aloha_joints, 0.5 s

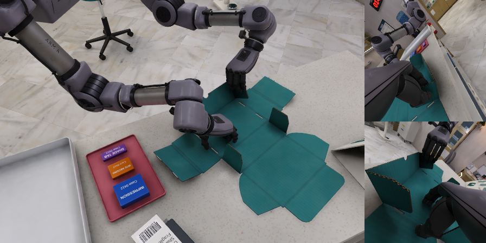R joints 18 -6 89 24 -85 -53, 538 -141 778, 1 0 -100, 55 84 1, 55, tips 13 12 124, 24 81 126, 5 83 126, -14 83 122, -36 83 109. L joints 43 -8 55 40 -109 -111, 561 74 818, 8 -21 -98, 56 82 -13, 0, tips 16 -38 124, 21 -51 124, 5 -51 125, -11 -51 122, -29 -51 109. Torso joints 430. Base. Camera 649 -668 1487, -25 61 -75, 95 31 -6
[0.754, -0.138, 0.963, 0.697, -1.895, -1.938, 0.00, 0.016, -0.038, 0.124, 0.021, -0.051, 0.124, 0.005, -0.051, 0.125, -0.011, -0.051, 0.122, -0.029, -0.051, 0.109, 0.323, -0.105, 1.554, 0.423, -1.487, -0.930, 0.57, 0.013, 0.012, 0.124, 0.024, 0.081, 0.126, 0.005, 0.083, 0.126, -0.014, 0.083, 0.122, -0.036, 0.083, 0.109, 0.430, 0.000, 0.000, 0.000]

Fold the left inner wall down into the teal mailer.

[0.844, -0.162, 0.783, 0.646, -1.866, -1.938, 0.00, 0.017, -0.054, 0.117, 0.021, -0.047, 0.122, 0.005, -0.048, 0.123, -0.011, -0.047, 0.120, -0.031, -0.050, 0.109, 0.315, -0.104, 1.548, 0.428, -1.485, -0.934, 0.57, 0.016, 0.015, 0.124, 0.024, 0.083, 0.125, 0.005, 0.084, 0.126, -0.014, 0.083, 0.122, -0.036, 0.084, 0.110, 0.429, 0.000, 0.000, 0.000]
